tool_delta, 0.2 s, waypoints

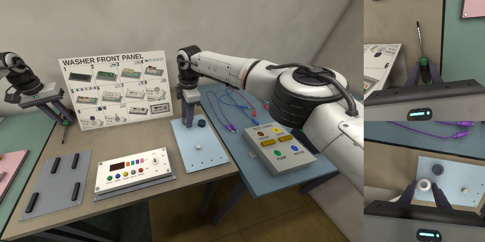R 21 424 437, -1 100 0, 27 0 -96, 54. L -499 432 438, 6 99 9, -93 9 -35, 29. Base. Camera 449, 0 70 71, 100 0 0

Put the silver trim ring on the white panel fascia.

R500499500500501500487 L500500502500500500471 B500500500
